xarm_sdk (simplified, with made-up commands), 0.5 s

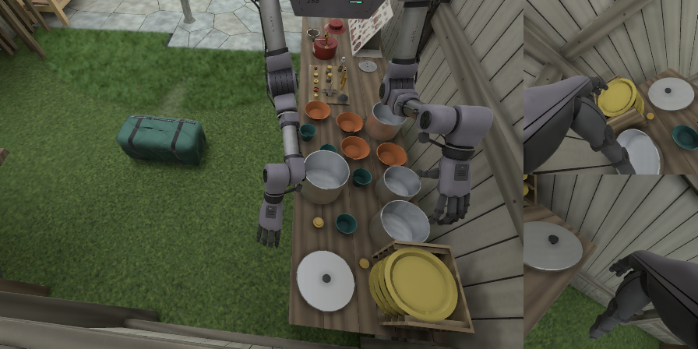R 606 -117 980, 1 0 -100, 100 0 1, 96, tips 15 -12 123, 26 105 124, 5 106 125, -16 106 122, -40 102 103. L 549 299 1211, -1 -4 -100, -99 -10 2, 96, tips 15 30 113, 28 -122 114, 5 -124 114, -18 -123 111, -42 -113 95. Base. Camera 908 -118 1867, -50 -7 -86, -11 99 -2
right.set_servo_cartesian([606.3, -117.2, 980.2, 179.7, 0.3, 89.7])
right.set_gripper_position(850)
right.move_thumb(15.0, -12.1, 123.1)
right.move_index(25.9, 105.4, 124.4)
right.move_middle(5.0, 106.3, 125.3)
right.move_ring(-16.1, 106.2, 121.7)
right.move_little(-39.7, 102.0, 103.2)
left.set_servo_cartesian([548.7, 298.6, 1211.5, 179.0, -2.3, -84.1])
left.set_gripper_position(850)
left.move_thumb(15.0, 30.1, 113.4)
left.move_index(27.8, -122.2, 113.6)
left.move_middle(5.0, -123.9, 114.1)
left.move_ring(-17.8, -123.0, 111.0)
left.move_little(-42.2, -113.2, 94.8)
base.move(0.0, 0.0, 0.0)

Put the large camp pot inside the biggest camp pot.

right.set_servo_cartesian([606.1, -117.2, 980.2, 179.7, 0.3, 89.7])
right.move_thumb(15.0, -12.0, 123.1)
left.set_servo_cartesian([536.6, 323.1, 1096.7, 176.4, -7.4, -72.1])
left.move_thumb(15.0, 19.1, 119.4)
left.move_index(26.8, -107.3, 122.5)
left.move_middle(5.0, -111.8, 121.1)
left.move_ring(-17.1, -111.9, 118.7)
left.move_little(-40.8, -107.1, 99.4)
base.move(-0.1, 0.0, 0.0)
